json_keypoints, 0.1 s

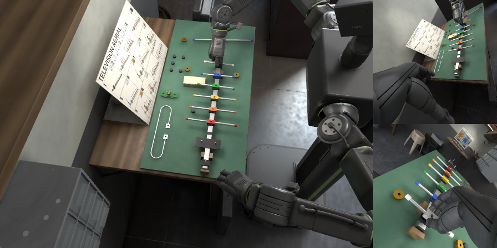R 446 -215 71, 0 0 -100, 1 100 0, 11, tips 13 28 104, 20 52 105, 5 51 105, -9 36 47, -18 35 43. L 344 418 302, 0 0 -100, -70 72 0, 81, tips 13 10 103, 18 -89 104, 3 -90 105, -11 -90 102, -24 -88 86. Base. Camera 419 700 1122, 10 -49 -87, -99 -16 -2
{"right": {"points": [446.4, -215.1, 191.5, 445.9, -230.3, 71.4, 446.1, -199.6, 71.5], "thumb": [12.6, 28.0, 104.0], "index": [19.6, 51.6, 105.1], "middle": [5.1, 51.0, 105.4], "ring": [-8.5, 35.9, 46.7], "little": [-18.4, 35.2, 42.8]}, "left": {"points": [344.8, 418.2, 422.2, 309.4, 454.4, 302.4, 379.4, 382.1, 302.1], "thumb": [12.7, 10.4, 103.3], "index": [17.7, -89.0, 104.2], "middle": [3.3, -89.5, 105.2], "ring": [-10.5, -90.1, 102.1], "little": [-23.6, -87.9, 85.7]}, "base": [0.0, 0.0, 0.000]}

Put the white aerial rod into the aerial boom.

{"right": {"points": [446.5, -215.2, 184.9, 446.0, -225.0, 64.9, 446.1, -205.0, 65.0], "thumb": [13.6, 44.1, 98.0], "index": [18.6, 44.6, 102.1], "middle": [5.2, 43.0, 101.4], "ring": [-9.0, 35.3, 47.1], "little": [-17.9, 34.8, 42.8]}, "left": {"points": [344.8, 418.0, 422.2, 309.5, 454.2, 302.4, 379.5, 382.0, 302.1]}, "base": [-0.1, 0.1, 0.000]}
